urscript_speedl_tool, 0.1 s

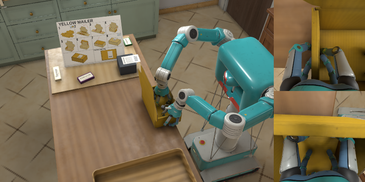R 122 1314 1136, -1 100 -1, 90 1 -43, 65, tips 0 -39 123, 40 0 123, 0 39 123, -39 0 123. L 143 1309 969, -45 88 -15, -81 -33 49, 22, tips 0 11 120, 25 0 120, 0 -24 120, -12 0 119. Base. Camera 1329, -1 73 68, 100 2 0

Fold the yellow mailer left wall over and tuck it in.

speedl(in_tool([0.000, 0.000, 0.000, 0.00, 0.00, 0.00]), a=5) # right
rq_move(121) # right
set_thumb([0.000, 0.000, 0.000]) # right
set_index([0.000, 0.000, 0.000]) # right
set_middle([0.000, 0.000, 0.000]) # right
set_ring([0.000, 0.000, 0.000]) # right
speedl(in_tool([0.020, 0.014, -0.054, 0.07, -0.08, -0.01]), a=5) # left
rq_move(148) # left
set_thumb([0.000, 0.000, 0.000]) # left
set_index([-0.011, 0.000, 0.007]) # left
set_middle([0.000, 0.000, 0.000]) # left
set_ring([-0.020, 0.000, 0.008]) # left
set_base([0.000, 0.000, 0.00])
